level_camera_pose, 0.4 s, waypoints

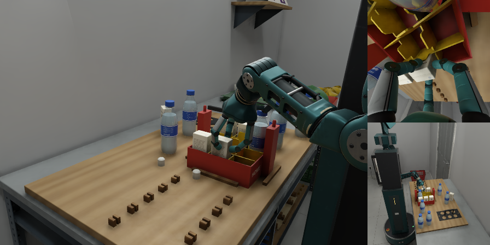R 131 314 733, -21 97 14, -9 13 -99, 27, tips 0 -24 151, 15 8 150, -22 12 151. Base. Camera 434, 1 32 95, 100 -3 0
R533579433479597514491513401027t500500500i500500500m500500500 B500500500

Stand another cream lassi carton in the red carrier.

R533579433479597514491512401031t500497500i501501500m498501501 B501500500
